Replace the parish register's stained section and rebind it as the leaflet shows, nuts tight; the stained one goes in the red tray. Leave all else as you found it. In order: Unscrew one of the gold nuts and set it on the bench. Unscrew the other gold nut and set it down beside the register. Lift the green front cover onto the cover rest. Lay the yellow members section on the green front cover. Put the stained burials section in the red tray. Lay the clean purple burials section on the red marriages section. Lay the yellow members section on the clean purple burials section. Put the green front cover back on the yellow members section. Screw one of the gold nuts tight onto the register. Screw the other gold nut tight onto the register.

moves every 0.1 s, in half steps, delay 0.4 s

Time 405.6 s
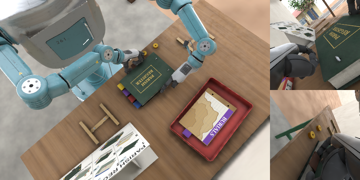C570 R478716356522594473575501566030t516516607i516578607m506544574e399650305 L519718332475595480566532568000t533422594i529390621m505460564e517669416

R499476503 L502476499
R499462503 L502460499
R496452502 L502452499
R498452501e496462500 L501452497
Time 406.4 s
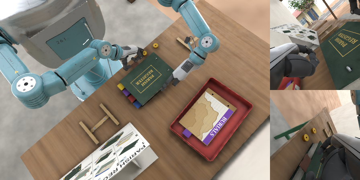C570 R477707357522594473575501566030t516516607i516578607m506544574e399645305 L520709332475595480566532568000t533422594i529390621m505460564e517666417

L500500500
hold
Lt500502502
Lt499515515i499501501m500501512
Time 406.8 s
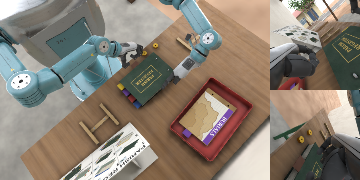C570 R477703357522594473575501566030t516516607i516578607m506544574e398641305 L520705331475595481566532568000t533422594i529390621m505460564e518663417

Lt493547531i497502502m500490541
Lt488574528i496504503m500459557
Lt486572514i496503502m501436546
Lt488549499m501443521
Lt493524496
Lm500488499
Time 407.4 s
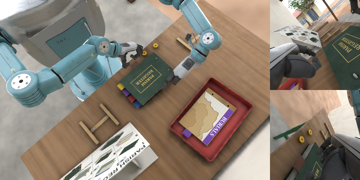C570 R477703357522594473575501566030t516516607i516578607m506544574e398641305 L520705331475595480566532568000t532437610i528391622m505462579e518663417

hold
R501500497 L499500503t499494501i500503501m500503500
R503502492499500498500 L489498515504496498500t499488501i500508501m500510500
R506506482497500497500 L475498534505494496500t500485501i500512501m500513500
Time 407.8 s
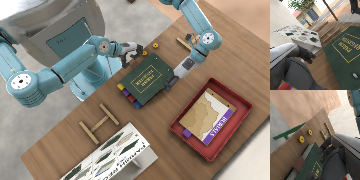C570 R477703357522594473575501566030t516516607i516578607m506544574e398641305 L520705331475595480566532568096t517508624i524394624m506397626e518663417

R509508475493500494500 L459498556508492492500t500488500i500509500m500512500e512482584
R512510467492500490500 L446498573511490489500t500489500m500512500e508472601
R512512462490500491500 L440494579512488488500t500488500i500506499m500512500
R513514460490500491500 L437494583512488488500t500488500i500509499m500512500
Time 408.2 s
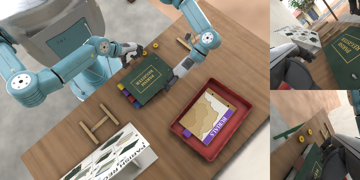C570 R477703356522594473575501566030t516516607i516578607m506544574e398641305 L519705333475595481565531569093t515506624i523399626m506398625e518663419

R513512460489500489500 L437496583511488489500t500496500i500510500m500511500
R513512460489500489500 L437496583511488489500t500497500i500511500m500505500
R513512460489500489500 L437496583513490490500t500498500i500505500m500503500
R513512460490500491500 L437500583513490490500i501505500
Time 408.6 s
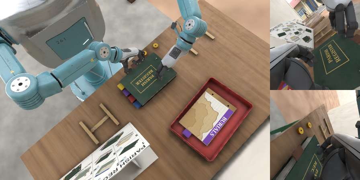C570 R480705350527591468575501566030t516516607i516578607m506544574e396643303 L509704347484598486562521576064t515490625i523409626m506414625e520658439

R516508461492502492500i498501500 L437520572511492491500m500502500
R511510474495502493500i499501500 L454538556510494492500t501490498i500506499m501505499
R505506485 L475546532t500497500i500502500m500501500
R501502493 L492540512504500498500t500501500i500499500m500499500
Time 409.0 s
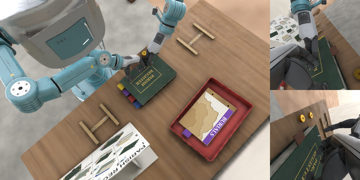C570 R482708341534586461575501567029t516516607i517577608m506544574e394646301 L498703365494600493555509583045t515484625i521426625m506423625e516654457

L499524503i500498501
Li500499500
hold
hold
